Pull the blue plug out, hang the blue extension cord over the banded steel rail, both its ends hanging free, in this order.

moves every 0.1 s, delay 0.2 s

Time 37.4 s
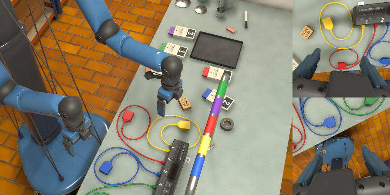C554 R438802418500600500440500420094e371768454 L519802460500600500440500420094e461755513

hold
B500500504
B500500516
B500500531
B500501545
B500501556
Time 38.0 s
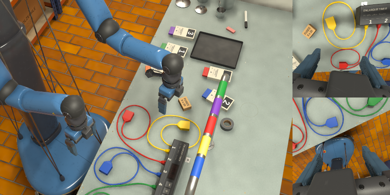C554 R443802421500600500444500417094e374768454 L522802466500600500444500417094e461755517

B500501564
L500500501 B500501569
B500501569
B500500566
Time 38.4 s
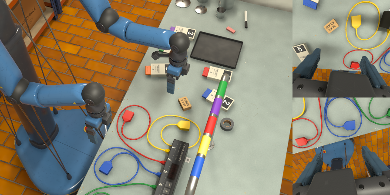C554 R460802436500600500461500408094e386768455 L529802496500600500461500408094e459755534

B500500560
B500501551
B500501538
B500500523
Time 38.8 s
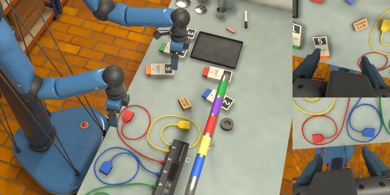C554 R473802453500600500478500402094e397768458 L530802524500600500479500402094e454755549

hold
hold
hold
hold
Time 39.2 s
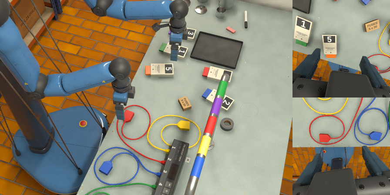C554 R475802457500600500482500402094e399768459 L529802531500600500483500401094e453755552

hold
hold
R503503495500501499460
R507507488499501498460
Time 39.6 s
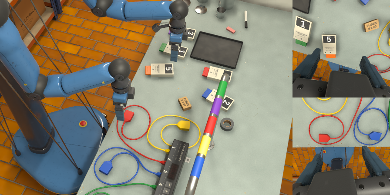C554 R475802457500600500482500402094e399768459 L529802531500600500483500402094e453755552

R514513478499502497460
R520518469499503495500
R524522462498504494500
R526524460498505494460
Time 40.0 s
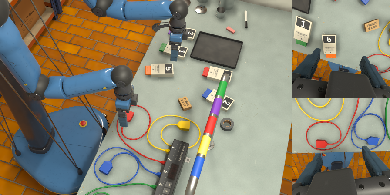C554 R481808448504600499479500402082e401768457 L529802531500600500483500402094e453755552

R527524459498505493468
R526524458497504493500
R526524458497504493500
R526524459498505493500
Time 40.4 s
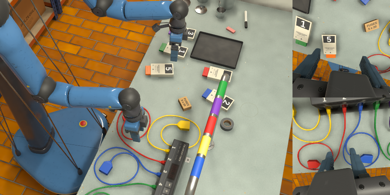C554 R492819430513599496473500404036e408767453 L529802531500600500483500402094e453755552

R525522461498505493500
R522519465498504494500
R516514475498502496500
R510509485499502497500
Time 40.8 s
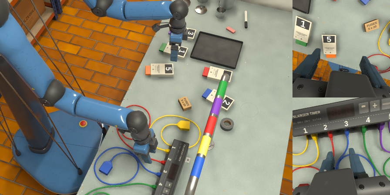C554 R503829413522597492466500406036e416763447 L529802530500600500483500402094e453755552

R505504492499501498500
R501500498
hold
hold
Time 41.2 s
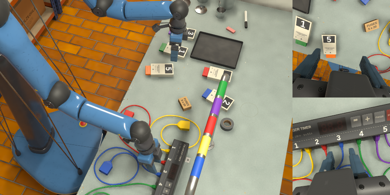C554 R506831409524597491465500406036e419762445 L529802531500600500483500402094e453755552

R501505500
R502511499
R503518499
R503524499500501500500
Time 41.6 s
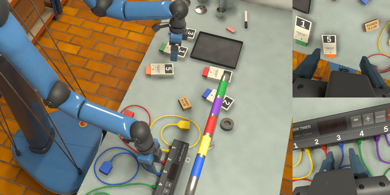C554 R506834409524597491465500406036e420762445 L529802531500600500483500402094e453755552

R503526499
R504523499
R503521499
R502518499
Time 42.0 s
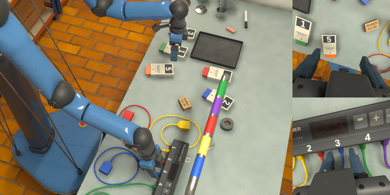C554 R508845408524597491464500407036e425759443 L529802531500600500483500402094e453755552

R501512500
R501507500
R501503500
hold
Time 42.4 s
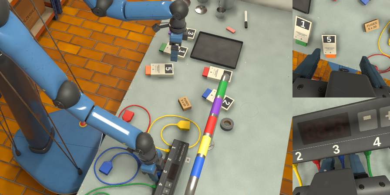C554 R509851408524597491464500407036e429756441 L529802531500600500483500402094e453755552

hold
R499500500500500500464
hold
hold
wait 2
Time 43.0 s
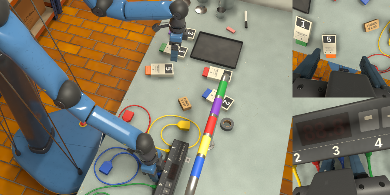C554 R509851408524597491464500407036e430756441 L529802531500600500483500402094e453755552

hold
hold
hold
hold
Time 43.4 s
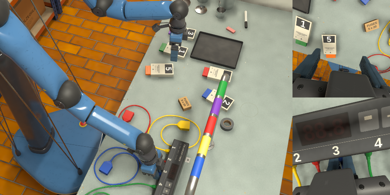C554 R509851408524597491464500407012e430756441 L529802531500600500483500402094e453755552

hold
R496500501
R493501503
R490502504
R488503505
R486503506
R485504506
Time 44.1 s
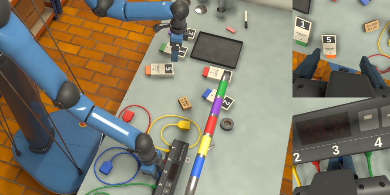C554 R508851408525596490464500407012e427758442 L530803530500600500483500402094e453755552

R485503506
R486501506
R487500504
R489498504
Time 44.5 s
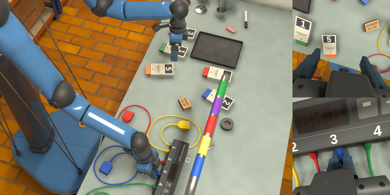C554 R503852410524597490464500407012e422761444 L529802531500600500483500402094e453755552

R490500504
R491502503
R493503502
R495504502
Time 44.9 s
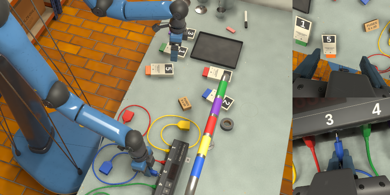C554 R499852412524597491464500407012e417763446 L529802530500600500483500402094e453755552

hold
hold
hold
R500500500500500500522
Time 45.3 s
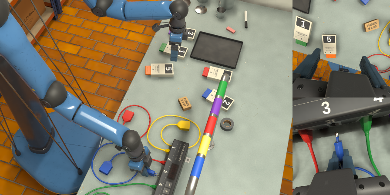C554 R497853412524597491464500407012e416764446 L529802531500600500483500402094e453755552

hold
hold
hold
hold
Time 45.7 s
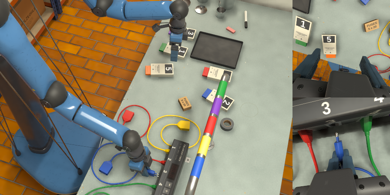C554 R497853412524597491464500407024e416764446 L529802531500600500483500402094e453755552

hold
R500498500
R498493501
R496486501
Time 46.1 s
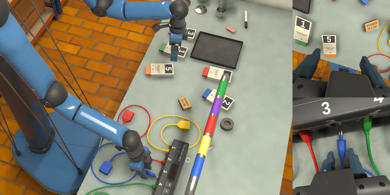C554 R497853412524597491464500407034e416764446 L529802531500600500483500402094e453755552

R492476502501501501500
R487469501501502501489
R476473499502504503500
R464481497502505505500
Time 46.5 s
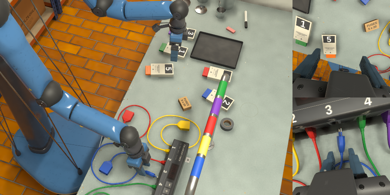C554 R494843413523597491463500407034e409766449 L529802531500600500483500402094e453755552

R453490495503506506500
R446498493504508507500
R443501492504509508500
R443501492504508508500
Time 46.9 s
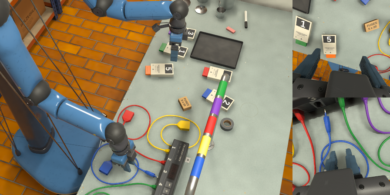C554 R474838411514599494454501411023e397769453 L529802531500600500483500402094e453755552

R446501493504508508500
R451501494503507507500
R464501496502505505500
R477501497501503504500
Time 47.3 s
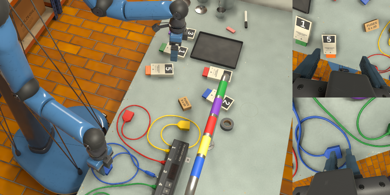C554 R451838408504600499444501417023e387769458 L529802531500600500483500402094e453755552

R489501498
R497500499500501501500
R500500500
hold
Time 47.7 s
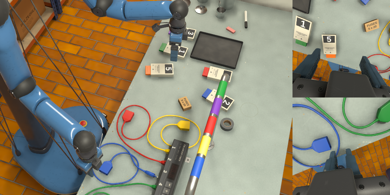C554 R445838407500600500441500419023e385769460 L529802531500600500483500402094e453755552

R500501500500500500497
R502504500
R504507499
R507514497
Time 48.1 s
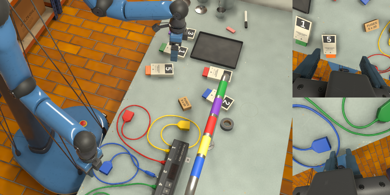C554 R445839407500600500441500419020e386769460 L529802531500600500483500402094e453755552

R509519496500501500500
R508521497
R505520498
R502518500
